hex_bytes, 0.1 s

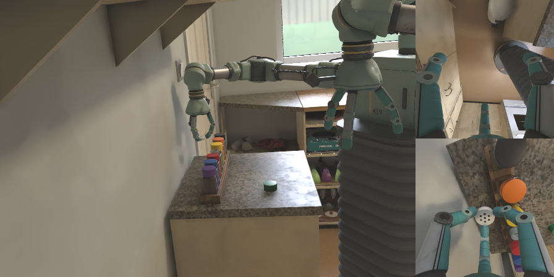R -70 430 1516, -1 100 0, 60 1 -80, 35, tips 0 -25 147, 22 13 146, -22 13 146. L 288 251 809, 0 100 0, -47 0 88, 142, tips 0 82 147, 71 -41 147, -71 -41 147. Base. Camera 568, -3 28 96, 100 10 0

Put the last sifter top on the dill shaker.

7DE92D8127FB80389EDC0800800800800800800800800800800800800800800800000800800800800800800800800800800800800
